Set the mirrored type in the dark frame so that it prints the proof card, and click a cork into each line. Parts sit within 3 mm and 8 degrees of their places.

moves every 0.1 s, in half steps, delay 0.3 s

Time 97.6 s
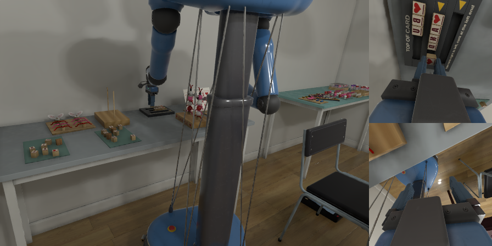C520 R570609580500600500594500535094e598565507 L449616647500600500554500416023e467552570

hold
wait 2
L500506498
L500514498
L500520500
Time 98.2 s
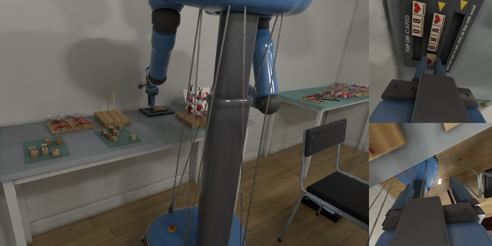C520 R570609580500600500594500535094e598565507 L449616647500600500554500416023e467552570

L500522502
L502522500
L504518501
L504512503
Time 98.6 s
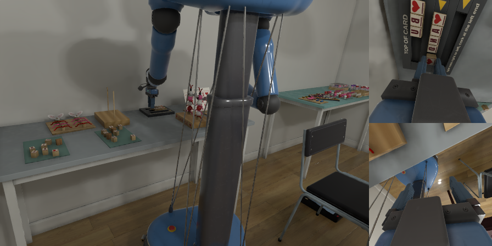C520 R570609580500600500594500535094e598565507 L449620647500600500554500416023e467552570

L504506503
L504502501
hold
L500500500
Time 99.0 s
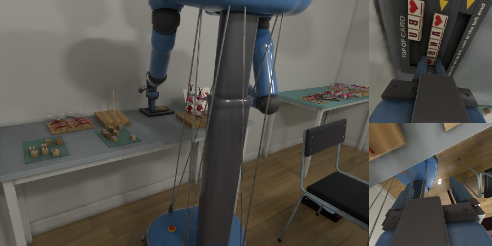C520 R570609580500600500594500535094e598565507 L449624648500600500554500416023e467551571

hold
L500500500500500500510
L500500500500500500509
hold
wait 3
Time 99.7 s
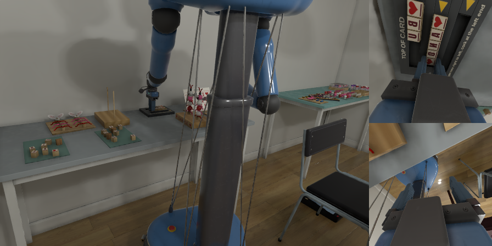C520 R570609580500600500594500535094e598565507 L450624648500600500554500416023e467551571

L500496500
L500484500
L499470496
L493454481500498500500
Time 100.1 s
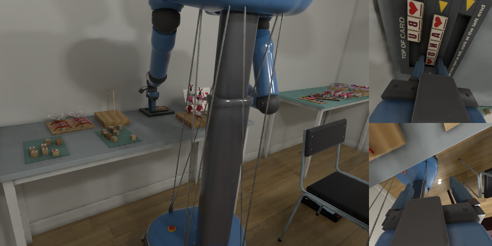C520 R570609580500600500594500535094e598565507 L450624648500600500554500416032e467551571

L486444459500494500500
L477446428500488500500
L467452400500482500500
L456462380502478500500
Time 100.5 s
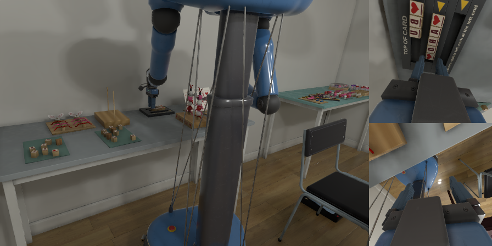C520 R570609581500600500594500535094e598565507 L448616645500600500555500417032e468556566

L447470370504476501500
L437476371510472504500
L428478375513470506500
L426482375511470508500
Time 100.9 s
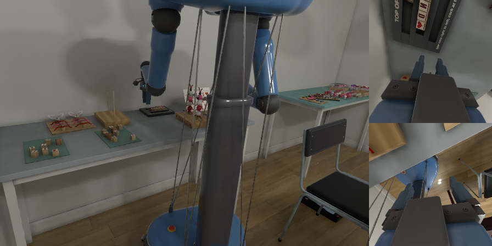C520 R570609580500600500594500535094e598565507 L440606622499600503567502425032e468568545

L427486373509470507500
L425490373505470507500
L421494372501472506500
L416498376499472506500
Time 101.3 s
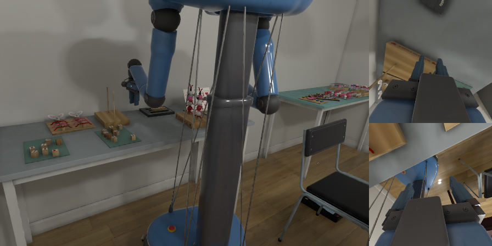C520 R570609580500600500594500535094e598565507 L425601594493599511581512443032e471574524

L412498379497470504500
L403500382496470501500
L398504387494472499500
L395508392492472497500
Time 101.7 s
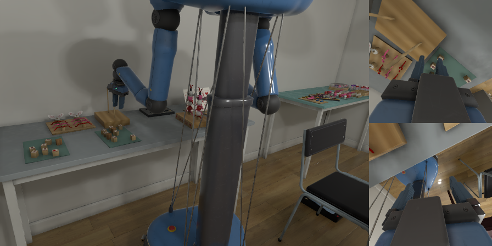C520 R570609580500600500594500535094e598565507 L408600566487599511591516462032e473576516

L393508396493470495500
L393512394495468491500
L397516395496468485500
L404518400496470485500
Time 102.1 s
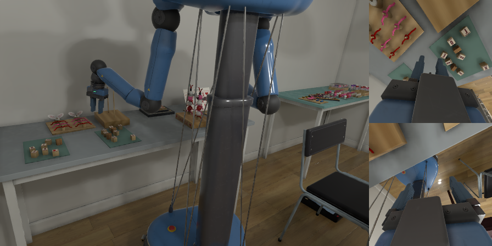C520 R570609580500600500594500535094e598565507 L386600542488599505598513482032e460574516

L413522407496472487500
L424528419497476491500
L434534431498480498500
L450542448500484502500
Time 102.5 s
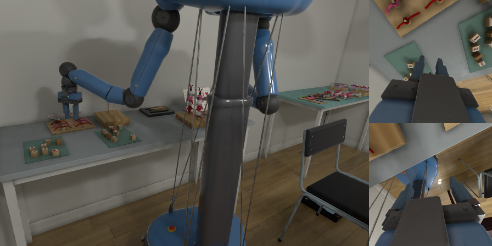C520 R570609580500600500594500535094e598565507 L364604519498600501600502505032e440566512

L463544462500488502500
L479538478
L489528490
L496516497
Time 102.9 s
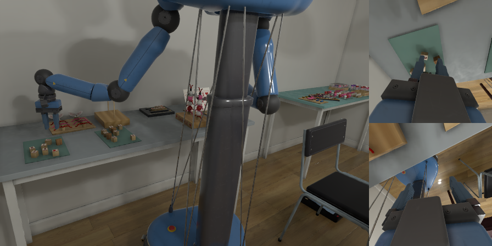C520 R570609580500600500594500535094e598565507 L351613506501600501598499519032e430560508

hold
hold
L500498500500498500500
L500500500
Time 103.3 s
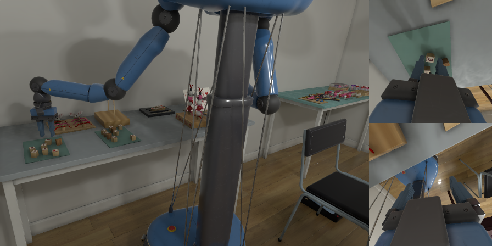C520 R570609580500600500594500535094e598565507 L349618504500600500598500521032e429559507

hold
hold
hold
L500514500
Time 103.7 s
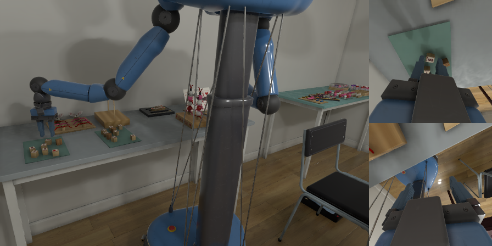C520 R570609580500600500594500535094e598565507 L349618504500600500598500522032e429559507

L500528500
L500532500
L500526500
L500514500
hold
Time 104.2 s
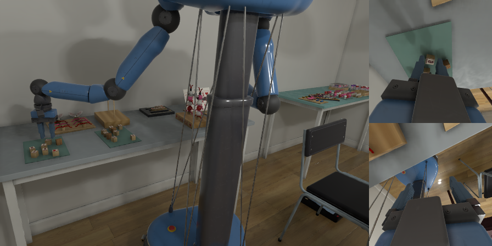C520 R570609580500600500594500535094e598565507 L349622504500600500598500522032e429559507

hold
hold
hold
L500500500500500500486
hold
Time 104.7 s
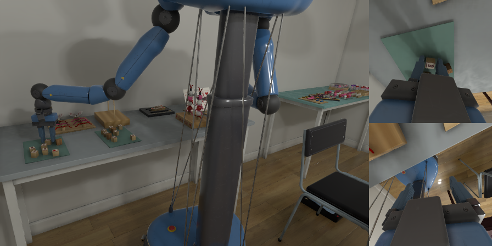C520 R570609580500600500594500535094e598565507 L349625504500600500598500522032e428559507

hold
hold
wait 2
L500492500
L500478500500500500494
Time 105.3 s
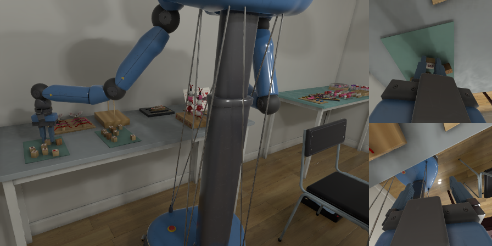C520 R570609580500600500594500535094e598565507 L349625504500600500598500522023e428559507

L507460505500496500500
L516442513500490500500
L534436530500476500500
L559440550498458500500
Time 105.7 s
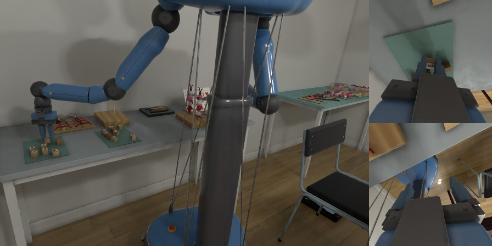C520 R570609580500600500594500535094e598565507 L350620504500600500597500523023e429560507

L580452569500446500500
L590464583503438505500
L593474592505432509500
L590480595508430511500
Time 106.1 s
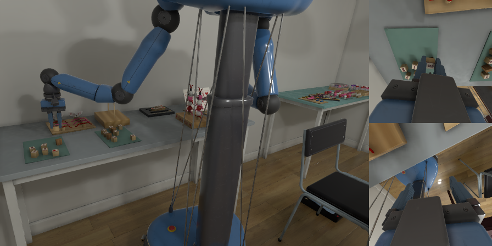C520 R570609580500600500594500535094e598565507 L361607515499600500587501550023e440566511

L588482597512432512500
L590482597515436508500
L583482590515442504500
L573486576516450502500
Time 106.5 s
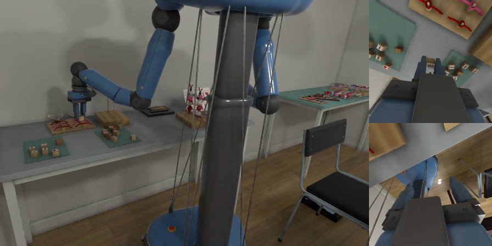C520 R570609580500600500594500535094e598565507 L381601536488599503550504586023e460573515

L555490559514462500500
L537494538510476500500
L519498521504486499500
hold
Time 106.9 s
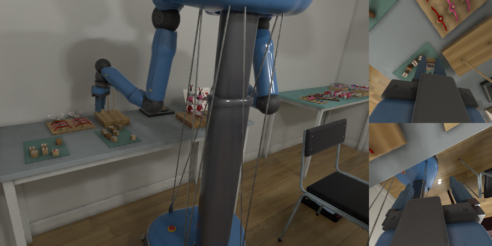C520 R570609580500600500594500535094e598565507 L397598552483598508515494599023e471575515

hold
L500500500
hold
B500498495
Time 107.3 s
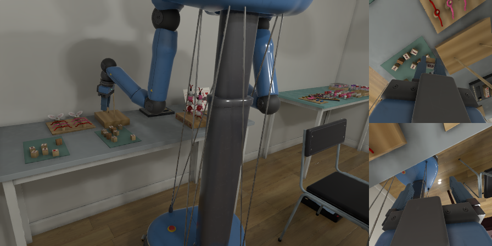C520 R570609580500600500594500535094e598565507 L400598555483598509509492599023e472576515

B501490482
B502479465
L506496503500500502500 B503470451
B503466443
B503466442
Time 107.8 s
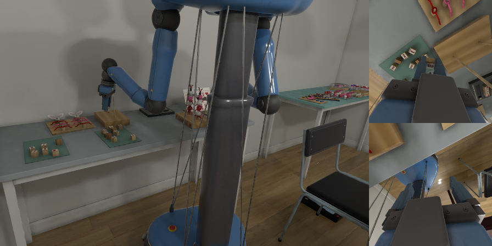C520 R574609580500600500595500532094e602565505 L403598561484598510513492599023e476576521

B502470449
B501478461
B500489479
hold
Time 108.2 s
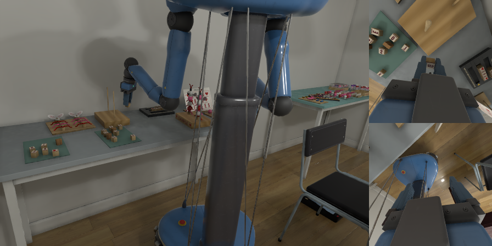C520 R601609580499600500599501515094e613565501 L429597591485598512529493595023e493576537

hold
hold
hold
hold
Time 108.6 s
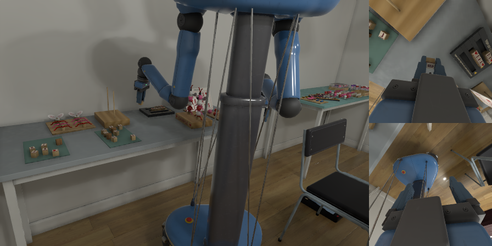C520 R609609577499600500600500509094e616565499 L438597598486598513535492593023e497576540

hold
hold
hold
hold
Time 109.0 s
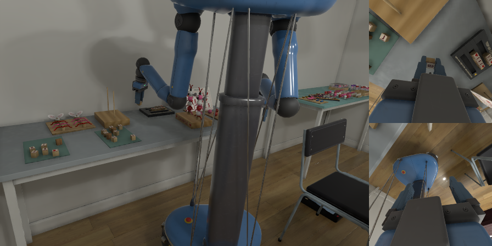C520 R608609577500600500600500509094e616565499 L437598598486598513535492594023e496576540

hold
L504500513500496498500
L508500530501488496500
L512504552501478494500
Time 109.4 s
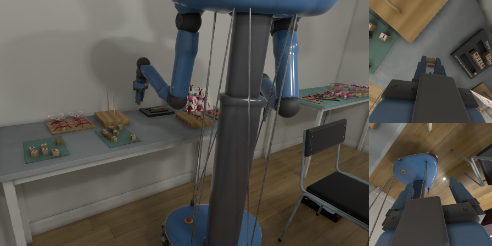C520 R608609577500600500600500509094e616565499 L437598598486598513535492594023e496576540

L514506577502468490500
L518508602500458486500
L524510617496452485500
L526512619492450485500
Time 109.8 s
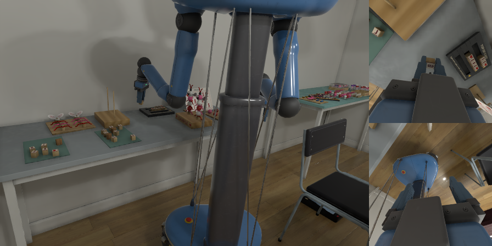C520 R608609577500600500600500509094e616565499 L439598607488599512522491597023e492574547

L526512615490450486500
L524518607491454491500
L519524596495458493500
L515530583498464498500
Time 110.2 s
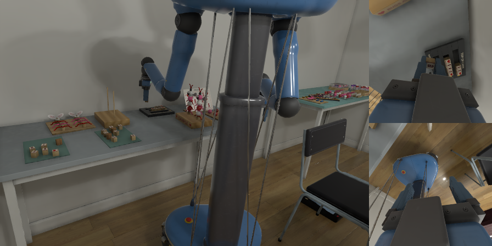C520 R608609577500600500600500509094e616565499 L444601632496600504484495599023e484567568

L513536573500470500500
L509542556502476500500
L504542537502484500500
L503536519502492500500
